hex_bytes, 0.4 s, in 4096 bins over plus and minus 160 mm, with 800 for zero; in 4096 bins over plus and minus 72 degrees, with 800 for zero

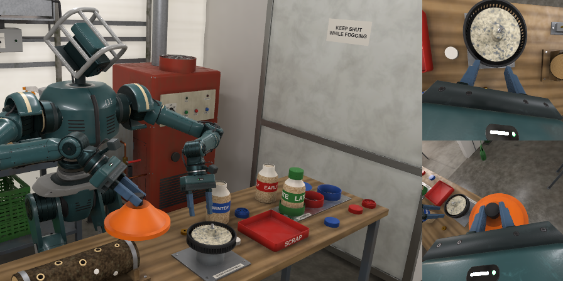R -156 488 1040, 80 60 -10, -12 -1 -99, 28. L 8 664 1337, 16 90 -41, -89 -5 -46, 55. Base. Camera 797, 2 30 96, 100 -6 0

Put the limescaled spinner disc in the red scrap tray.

800800800800800800FFFA717DD7F67AB9898B6806800800800
